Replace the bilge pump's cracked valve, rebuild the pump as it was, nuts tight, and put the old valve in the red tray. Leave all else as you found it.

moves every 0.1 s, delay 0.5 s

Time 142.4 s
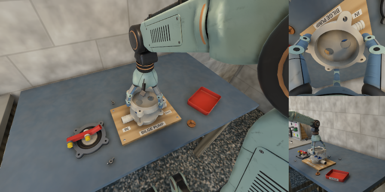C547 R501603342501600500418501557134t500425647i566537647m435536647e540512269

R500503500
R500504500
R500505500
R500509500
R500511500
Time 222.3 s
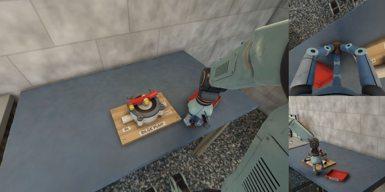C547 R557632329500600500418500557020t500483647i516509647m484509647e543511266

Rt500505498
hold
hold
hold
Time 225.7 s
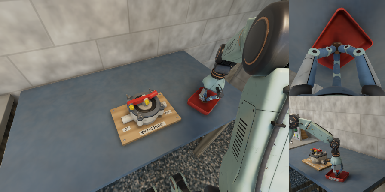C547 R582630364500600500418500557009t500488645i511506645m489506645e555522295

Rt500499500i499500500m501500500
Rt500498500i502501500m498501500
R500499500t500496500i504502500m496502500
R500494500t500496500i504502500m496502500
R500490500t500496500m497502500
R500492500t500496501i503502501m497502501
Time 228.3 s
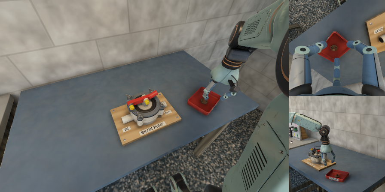C547 R577605348500600500418500557060t500462646i533519647m467519647e546512272

hold
hold
hold
hold
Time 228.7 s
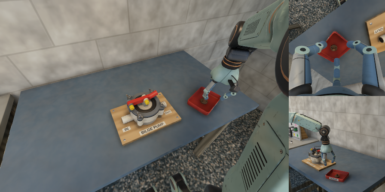C547 R577605348500600500418500557060t500462646i533519647m467519647e546512272

hold
hold
hold
hold
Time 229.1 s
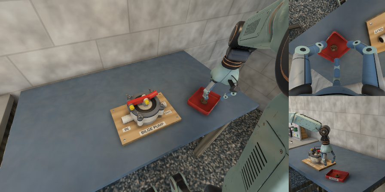C547 R577605348500600500418500557060t500462646i533519647m467519647e546512272

done
